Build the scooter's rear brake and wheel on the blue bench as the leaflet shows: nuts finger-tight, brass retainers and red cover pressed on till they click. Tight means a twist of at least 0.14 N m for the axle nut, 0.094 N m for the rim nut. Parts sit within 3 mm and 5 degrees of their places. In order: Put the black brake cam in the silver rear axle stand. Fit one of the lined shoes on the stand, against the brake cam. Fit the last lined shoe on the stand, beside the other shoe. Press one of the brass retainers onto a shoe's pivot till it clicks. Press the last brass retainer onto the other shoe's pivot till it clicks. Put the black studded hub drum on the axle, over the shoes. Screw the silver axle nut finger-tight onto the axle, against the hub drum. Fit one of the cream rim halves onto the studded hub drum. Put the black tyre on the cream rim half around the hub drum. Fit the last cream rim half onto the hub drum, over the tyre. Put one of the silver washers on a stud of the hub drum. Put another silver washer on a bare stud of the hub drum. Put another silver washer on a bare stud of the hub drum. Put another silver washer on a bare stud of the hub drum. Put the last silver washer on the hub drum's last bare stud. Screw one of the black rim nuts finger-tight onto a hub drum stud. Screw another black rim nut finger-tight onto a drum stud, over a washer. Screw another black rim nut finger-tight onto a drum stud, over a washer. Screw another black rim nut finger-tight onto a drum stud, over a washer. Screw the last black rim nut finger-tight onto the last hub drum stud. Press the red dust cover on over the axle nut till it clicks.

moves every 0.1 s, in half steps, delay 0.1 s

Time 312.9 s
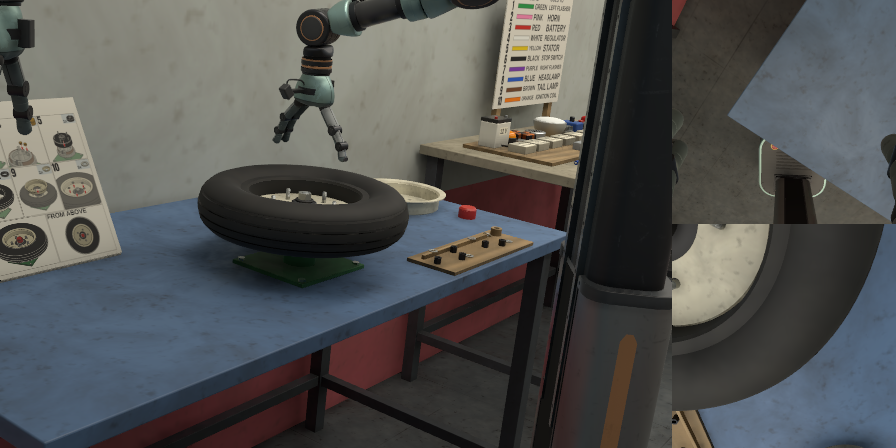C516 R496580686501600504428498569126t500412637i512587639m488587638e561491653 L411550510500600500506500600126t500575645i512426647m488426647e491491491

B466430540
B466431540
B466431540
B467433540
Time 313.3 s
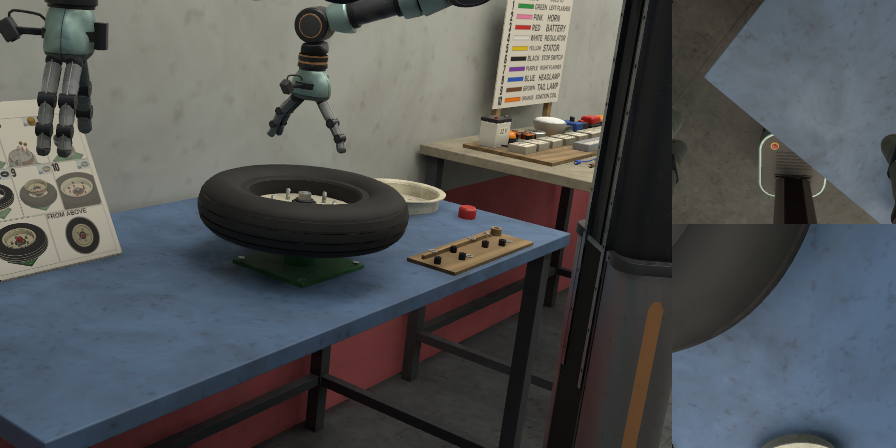C516 R493580705501600504420498560126t500412637i512587639m488587638e562491680 L429550519500600500494500600126t500575645i512426647m488426647e510491510

B468434539
B468435538
B469438536
B471441534
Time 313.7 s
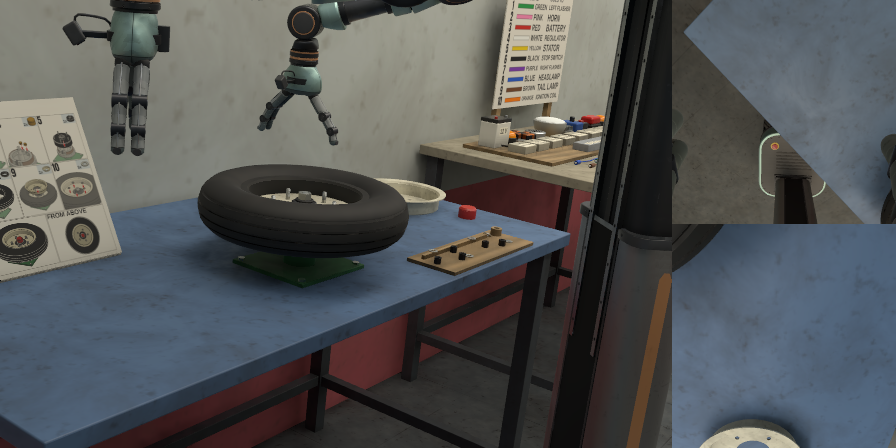C516 R487580721500600504414498551126t500412637i512587639m488587638e559491704 L445550530500600500483500599126t500575645i512426647m488426647e526491530

B473445532
B473447531
B475451529
B478456525
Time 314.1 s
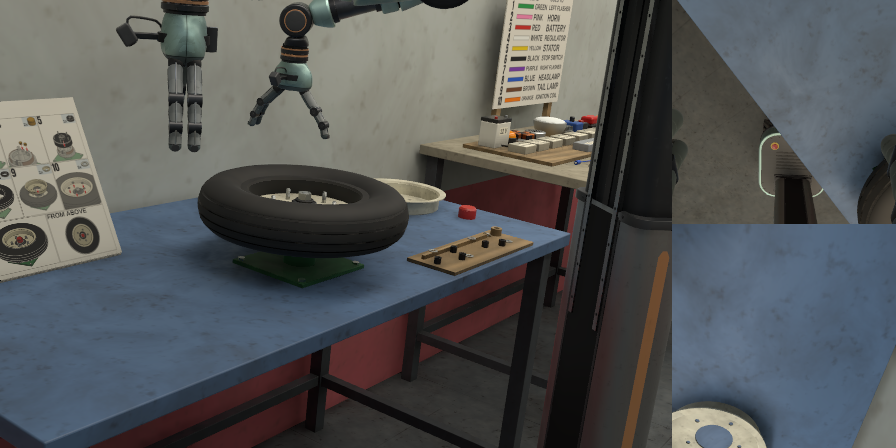C516 R482580735500600504410498543126t500412637i512587639m488587638e555491723 L457550541500600500474500597126t500575645i512426647m488426647e538491547

B481461523
B483466520
B486472517
B488477514
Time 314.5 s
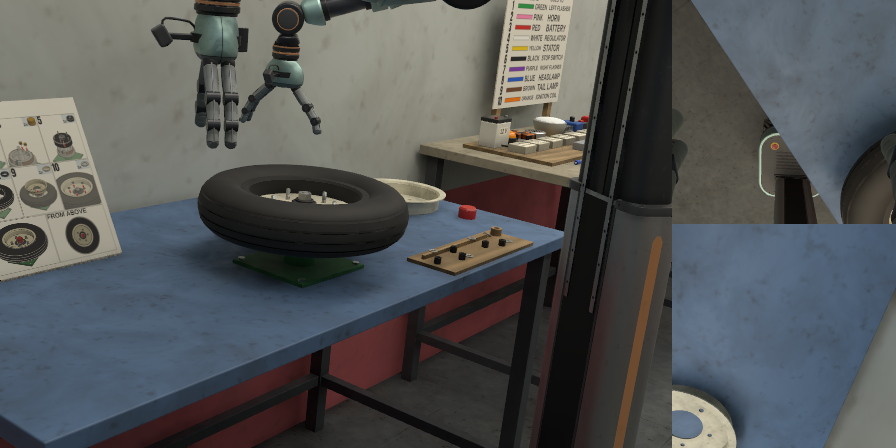C516 R477580744500600504407498537126t500412637i512587639m488587638e551491736 L464550549500600500468500595126t500575645i512426647m488426647e544491559

B491483510
B493489507
B497494503
hold
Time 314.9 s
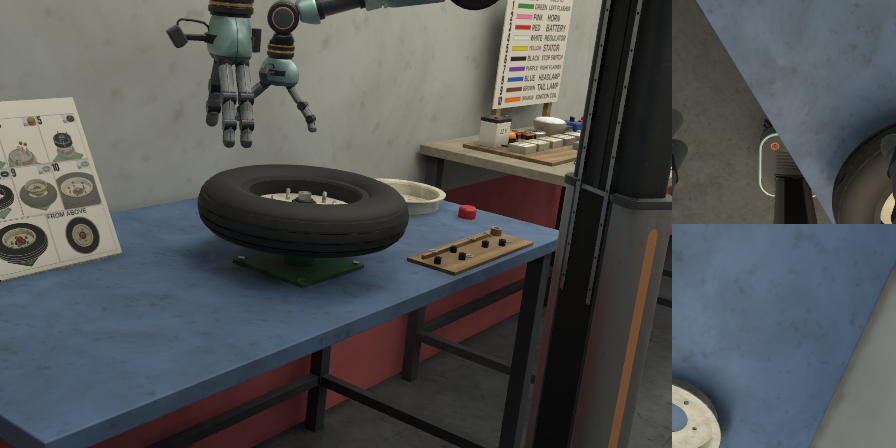C516 R475580748499600504406498534126t500412637i512587639m488587638e549491741 L468550552500600500465500594126t500575645i512426647m488426647e547491564

hold
hold
hold
hold
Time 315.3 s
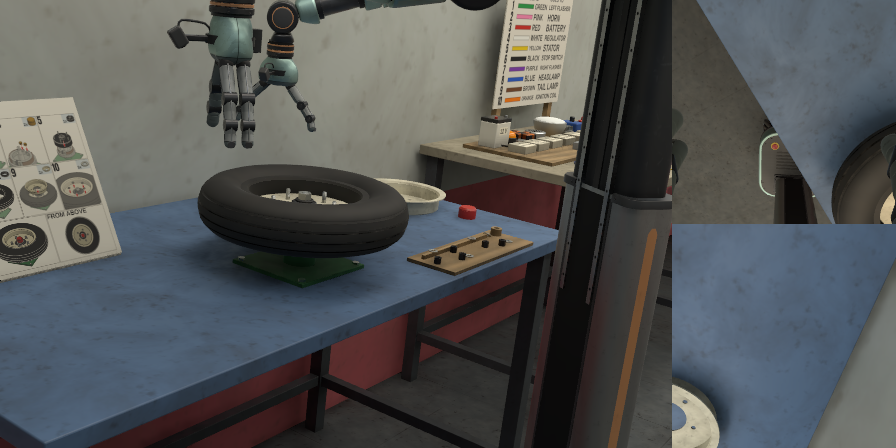C516 R475580748500600504406498534126t500412637i512587639m488587638e549491741 L467550552500600500465500594126t500575645i512426647m488426647e547491564

hold
hold
hold
hold
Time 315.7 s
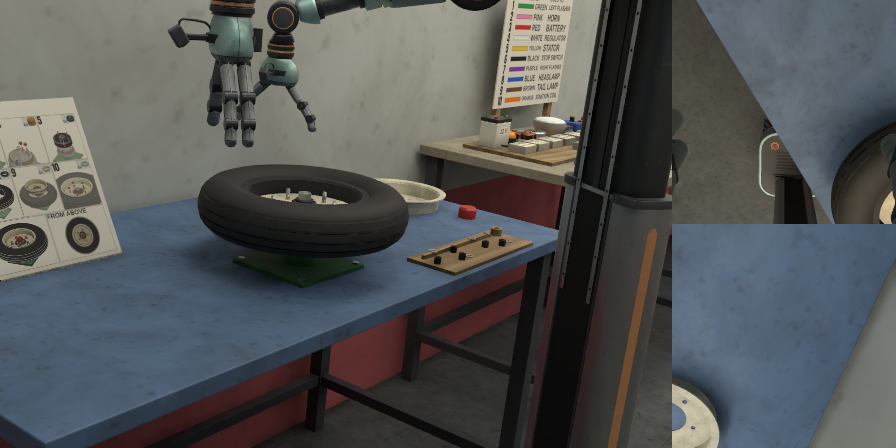C516 R475580748499600504406498534126t500412637i512587639m488587638e549491741 L468550552500600500465500594126t500575645i512426647m488426647e547491564

hold
R524504506500506500500t500505503i500494504m500495503
R547512515500512500500
R572518525500516500500t500504503m500495503
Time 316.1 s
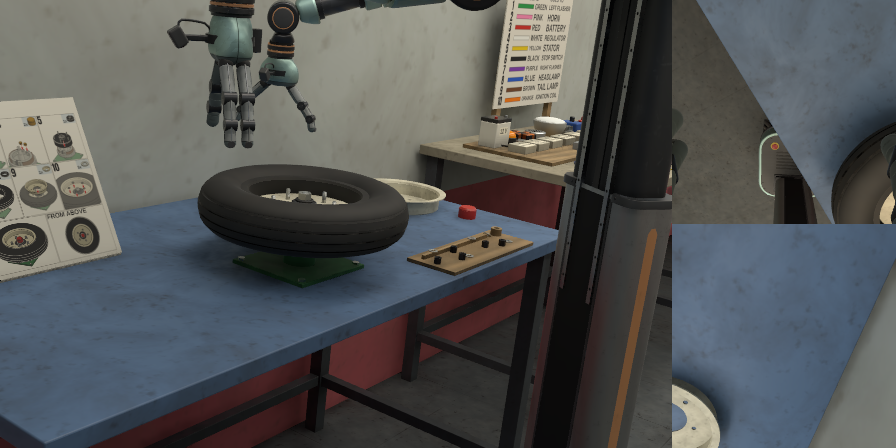C516 R477581749500600504407498537126t500414638i512585640m488585639e551489743 L467550552500600500465500594126t500575645i512426647m488426647e547491564

R589524531498520502500t500503502m500497502
R597526533498524502500t500504502i500494503m500496502
R599528534498526500500t500502501i500499500m500499501
R597528533498524500500t500505502i500495502m500497501
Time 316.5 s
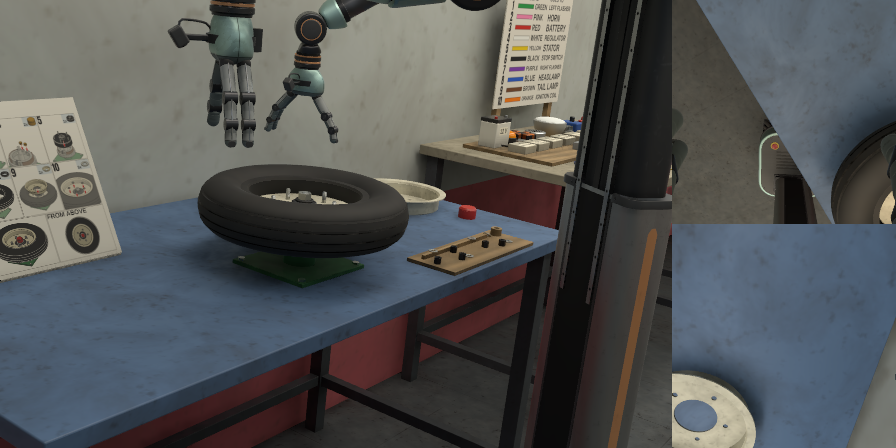C516 R495587755500600503414498550126t500418641i512580644m488581642e559478751 L468550552500600500465500594126t500575645i512426647m488426647e547491564

R595528533498524500500t500499500i500502499m500501500
R599528534498524500500t500503501i500497501m500497501
R597528533498524500500t500508504i500493503m500493503
R599528534500524500500t500498500i500502499m500501500
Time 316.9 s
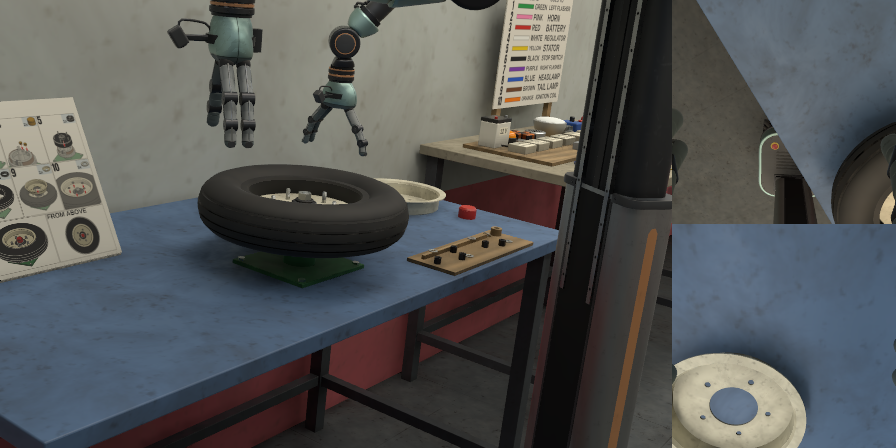C516 R515593762500600502424499565126t500420642i512578644m488580643e564472754 L468550552500600500465500594126t500575645i512426647m488426647e547491564

R599528534500524500500
R599528534500524500500t500494497
R595528531498524500500m500502499
R597528533498524500500
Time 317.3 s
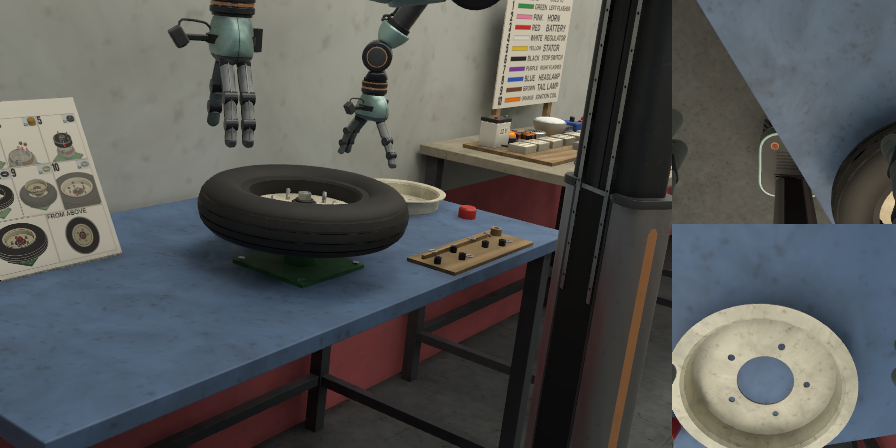C516 R535600770500600501436499577126t500418642i512580643m488581643e573473754 L468550552500600500465500594126t500575645i512426647m488426647e547491564

R591526533500522502500
R582522528500520500500
R562518520500514500500
R531508509500508500500
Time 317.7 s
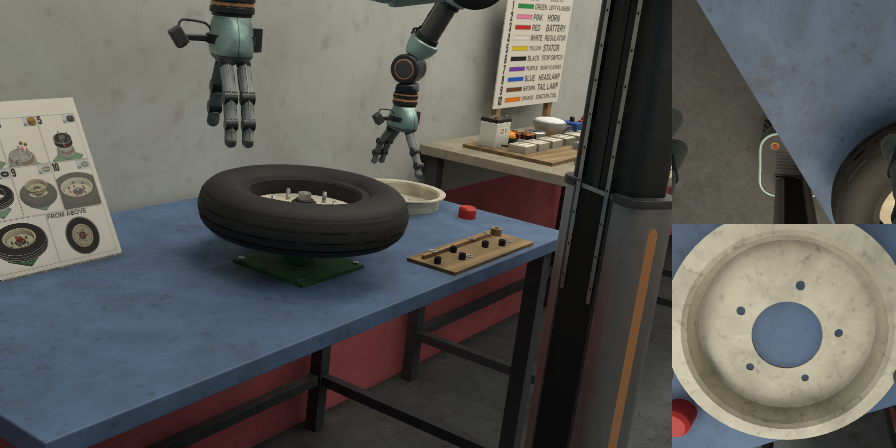C516 R552605776500600500449500586126t500418641i512580643m488581643e582477752 L468550552500600500465500594126t500575645i512426647m488426647e546491564

hold
hold
R502498498
R502500498
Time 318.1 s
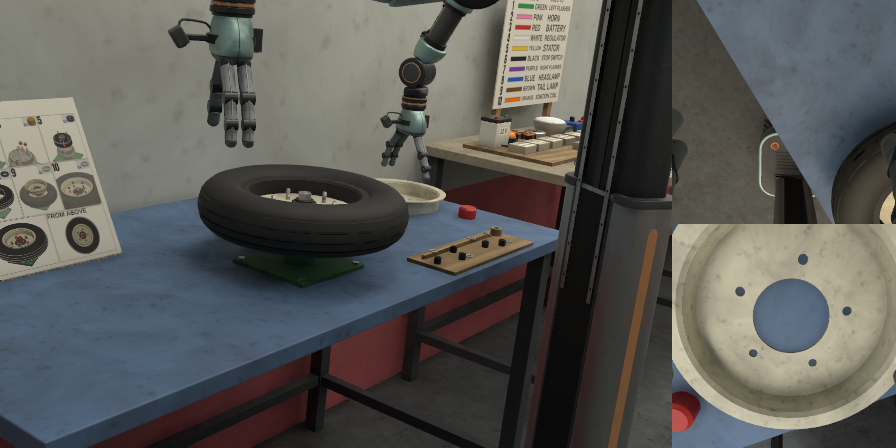C516 R554606777500600500451500587126t500418641i512580643m488581643e582477752 L468550552500600500465500594126t500575645i512426647m488426647e546491564

R496518500500498500500
R488536503500496500500
R484548502
R486548501500496500500
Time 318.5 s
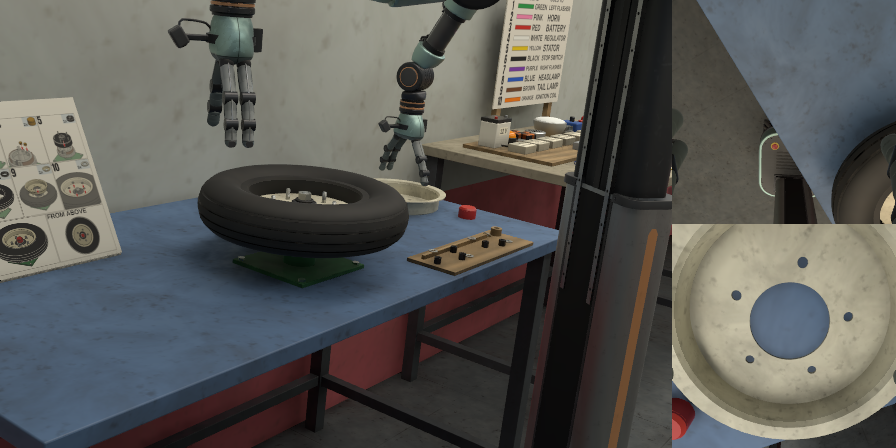C516 R553612777500600500449500586126t500418641i512580643m488581643e582487747 L468550552500600500465500594126t500575645i512426647m488426647e546491564

R492540499
R498532498
R502530498
R502528500
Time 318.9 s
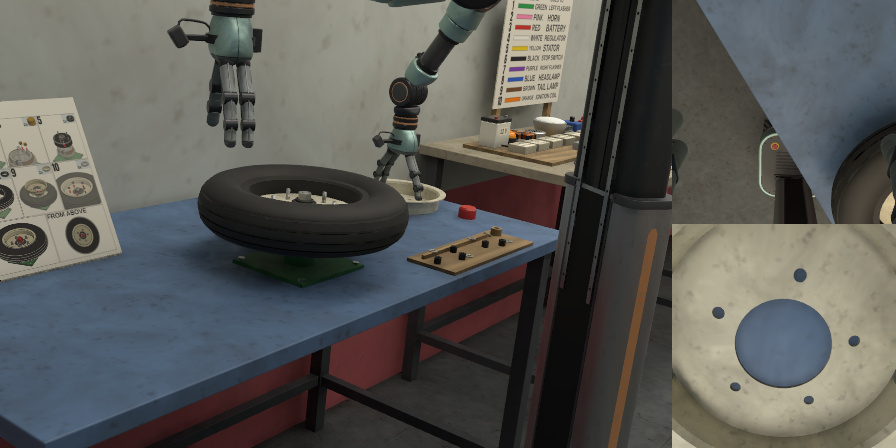C516 R551620777500600500448501585126t500418641i512580643m488581643e578498740 L467550552500600500465500594126t500575645i512426647m488426647e546491564

R502518498
R502508498
hold
R502498500t500496497i500505497m500504497
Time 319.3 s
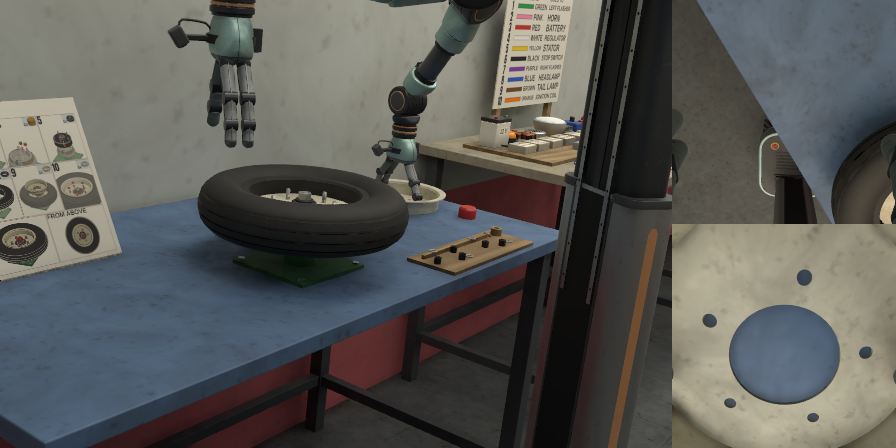C516 R551624777500600500448500585126t500418641i512580643m488581643e576501737 L468550552500600500465500594126t500575645i512426647m488426647e546491564

Rt500488491i500513491m500513491
R502498500500502502500t500481485i500521486m500521486
Ri500518488
Rt500484487i500516490m500516489
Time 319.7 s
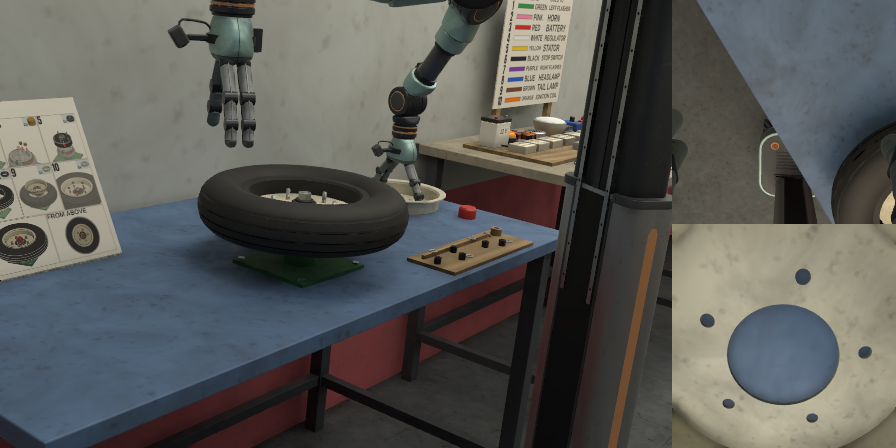C516 R551624777500600500449500586126t500412636i512588638m488588638e576501737 L468550552500600500465500594126t500575645i512426647m488426647e546491564

Rt500480484i500517487m500518486
R500498500502500500500t500477482i500519485m500520485
Rt500475479i500522481m500522482
Rt500473476i500524479m500525479
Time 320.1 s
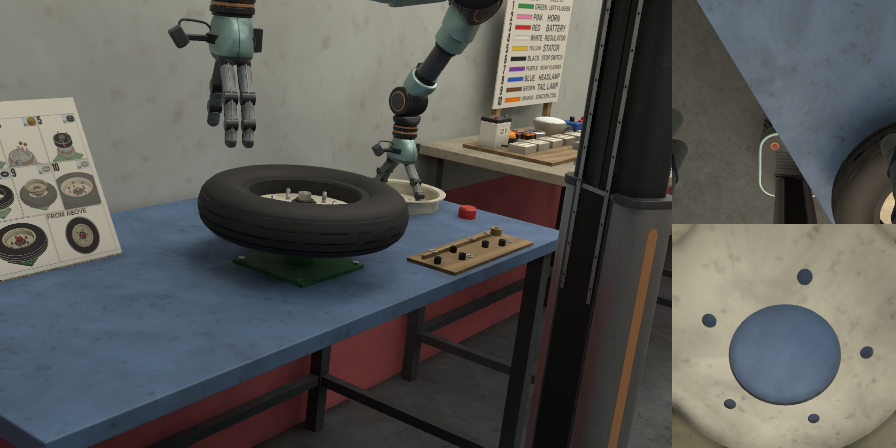C516 R551624777500600500449500586126t500413636i512589638m488588638e576501737 L468550552500600500465500594126t500575645i512426647m488426647e546491564

Rt500470473i500526476m500527476
Rt500468471i500528473m500529473
R502498500t500465467i500530469m500531469
Rt500463463i500531466m500532466
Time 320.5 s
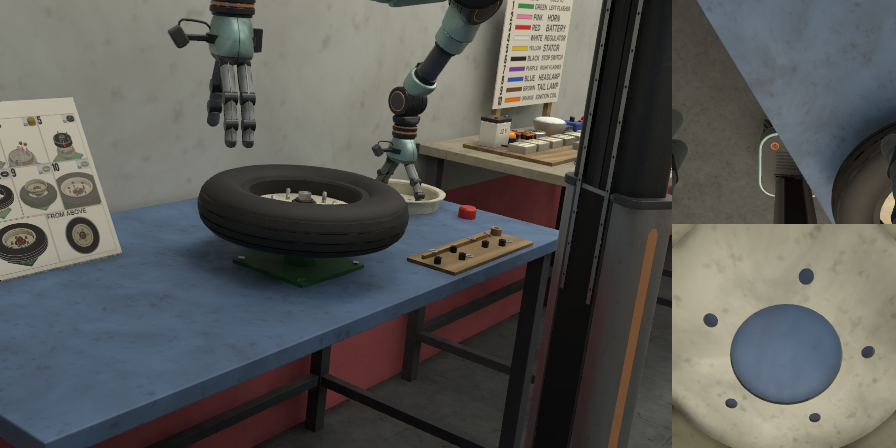C516 R551624777500600500449500586126t500414636i512590639m488589639e576501737 L468550552500600500465500594126t500575645i512426647m488426647e546491564

Rt500462461i500533464m500534463
Rt500461459i500534461m500535460
Rt500460459i500533462m500537457
Rt500460459i500533463m500537456
Rt500460459i500532464
Rt500460459i500531465m500537457
Rt500460459i500531466
Rt500460459i500530466
Rt500460459i500529467
R500498500t500460459i500529468
Rt500460460i500528469m500537458
Rt500460459i500527469
Rt500460459i500527470
Rt500461460i500526471
Rt500461460i500526471
Rt500461460i500525472
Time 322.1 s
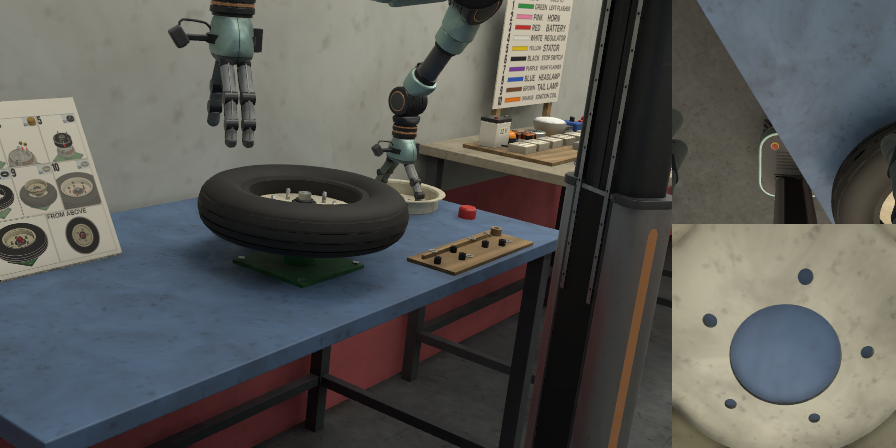C516 R551624777500600500449500586126t500414635i512589640m488589639e576501737 L468550552500600500465500594126t500575645i512426647m488426647e546491564

R502492498t500461459i500524472m500537457
R500482498t500461460i500524473
R498462498t500461460i500524473
R491448489500496500500t500461460i500524472
R471440463500486500500t500461460i500524472
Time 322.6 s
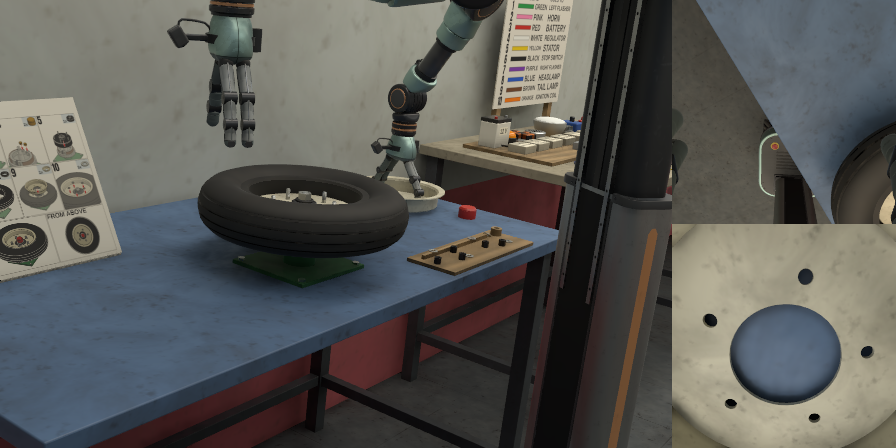C516 R550620777500600500449500586126t500414634i512589640m488589639e580494743 L467550552500600500465500594126t500575645i512426647m488426647e546491564

R448442435500480500500t500461460i500524472m500538456
R435444420500476500500t500461460i500524472
R432444415498474500500t500461460i500524472
R438444418498474500500t500461460i500524472
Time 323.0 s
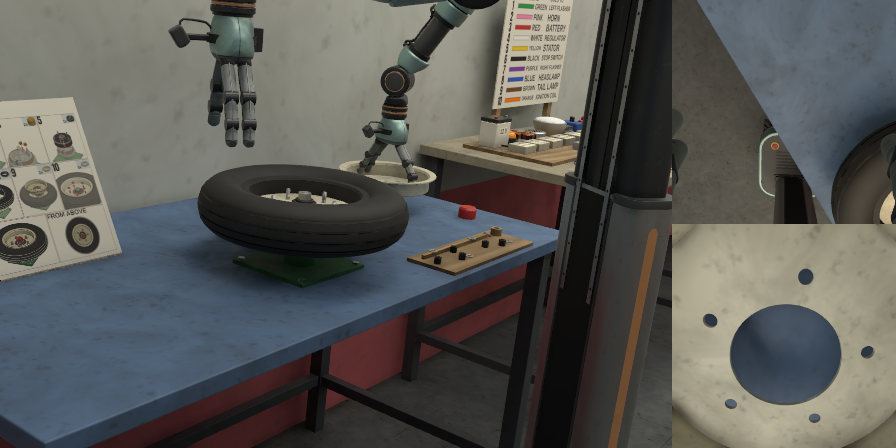C516 R539609764500600501436499577126t500414634i512589640m488589639e578481751 L468550552500600500465500594126t500575645i512426647m488426647e546491564

R442444418500476500500t500461460i500524472
R442442414500474500500t500461460i500524472
R446442414498474500500t500461460i500524473
R446442410498474500500t500461460i500524473
